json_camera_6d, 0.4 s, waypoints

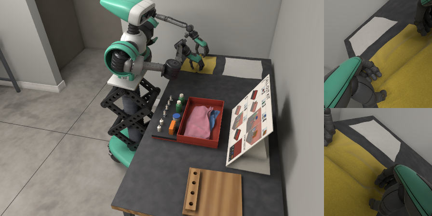R 249 -290 1855, 12 73 67, 98 3 -20, 35, tips 15 22 124, 21 72 125, 4 72 125, -13 72 122, -28 74 109. L 303 -408 1997, 5 84 54, -87 -23 44, 32, tips 15 -23 124, 21 -70 125, 4 -70 125, -12 -70 122, -28 -72 109. Base. Camera 975, -5 -78 -63
{"right": {"position": [0.249, -0.290, 1.855], "rotation": [0.163, -0.684, 0.711, 0.980, 0.028, -0.197], "gripper": 0.035, "thumb": [0.015, 0.022, 0.124], "index": [0.021, 0.072, 0.125], "middle": [0.004, 0.072, 0.125], "ring": [-0.013, 0.072, 0.122], "little": [-0.028, 0.074, 0.109]}, "left": {"position": [0.303, -0.408, 1.997], "rotation": [-0.493, 0.491, -0.718, -0.869, -0.234, 0.436], "gripper": 0.032, "thumb": [0.015, -0.023, 0.124], "index": [0.021, -0.070, 0.125], "middle": [0.004, -0.070, 0.125], "ring": [-0.012, -0.070, 0.122], "little": [-0.028, -0.072, 0.109]}, "base": [0.000, 0.000, 0.000]}

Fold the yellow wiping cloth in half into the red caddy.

{"right": {"position": [0.249, -0.288, 1.858], "rotation": [0.163, -0.684, 0.711, 0.980, 0.028, -0.198], "gripper": 0.035, "thumb": [0.015, 0.022, 0.124], "index": [0.021, 0.071, 0.126], "middle": [0.004, 0.072, 0.125], "ring": [-0.013, 0.072, 0.122], "little": [-0.027, 0.075, 0.109]}, "left": {"position": [0.306, -0.406, 1.997], "rotation": [-0.492, 0.492, -0.718, -0.869, -0.234, 0.436], "gripper": 0.032, "thumb": [0.015, -0.023, 0.124], "index": [0.021, -0.071, 0.125], "middle": [0.004, -0.070, 0.125], "ring": [-0.012, -0.071, 0.122], "little": [-0.028, -0.072, 0.109]}, "base": [0.000, 0.000, 0.000]}
